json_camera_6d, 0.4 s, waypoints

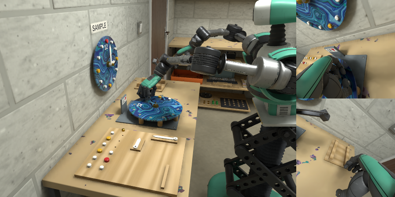R 200 -187 1295, 1 91 42, -87 -20 46, 60, tips 15 9 124, 21 84 126, 4 85 125, -12 85 121, -28 87 109. L -5 -1 1159, 0 90 43, 89 -19 41, 5, tips 18 -34 101, 18 -64 108, 6 -43 74, -10 -40 66, -22 -39 59. Base. Camera 528, 0 -91 -42
{"right": {"position": [0.200, -0.187, 1.295], "rotation": [-0.500, 0.366, -0.785, -0.866, -0.203, 0.457], "gripper": 0.060, "thumb": [0.015, 0.009, 0.124], "index": [0.021, 0.084, 0.126], "middle": [0.004, 0.085, 0.125], "ring": [-0.012, 0.085, 0.121], "little": [-0.028, 0.087, 0.109]}, "left": {"position": [-0.005, -0.001, 1.159], "rotation": [-0.449, -0.384, 0.807, 0.894, -0.189, 0.407], "gripper": 0.005, "thumb": [0.018, -0.034, 0.101], "index": [0.018, -0.064, 0.108], "middle": [0.006, -0.043, 0.074], "ring": [-0.010, -0.040, 0.066], "little": [-0.022, -0.039, 0.059]}, "base": [0.000, 0.000, 0.000]}

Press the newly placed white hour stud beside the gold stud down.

{"right": {"position": [0.197, -0.187, 1.295], "rotation": [-0.500, 0.367, -0.784, -0.866, -0.201, 0.458], "gripper": 0.060, "thumb": [0.015, 0.009, 0.124], "index": [0.021, 0.084, 0.126], "middle": [0.004, 0.085, 0.125], "ring": [-0.013, 0.085, 0.122], "little": [-0.027, 0.087, 0.109]}, "left": {"position": [-0.017, 0.000, 1.115], "rotation": [-0.441, -0.377, 0.815, 0.898, -0.182, 0.402], "gripper": 0.006, "thumb": [0.017, -0.030, 0.107], "index": [0.018, -0.064, 0.108], "middle": [0.006, -0.043, 0.074], "ring": [-0.010, -0.040, 0.066], "little": [-0.021, -0.039, 0.060]}, "base": [0.000, 0.000, 0.000]}
